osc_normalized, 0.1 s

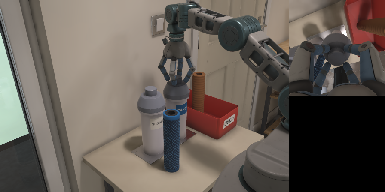R 511 -330 291, -1 0 -100, -97 -24 1, 57, tips 0 -38 157, 38 0 158, 0 38 157, -38 0 158. Camera 6 592 716, 53 -73 -43, -82 -57 -5

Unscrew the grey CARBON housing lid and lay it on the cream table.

[0.000, 0.000, 0.000, 0.000, 0.000, 0.000, 0.36, 0.000, 0.034, 0.003, -0.037, 0.000, 0.000, 0.000, -0.037, 0.000, 0.037, 0.000, 0.000]
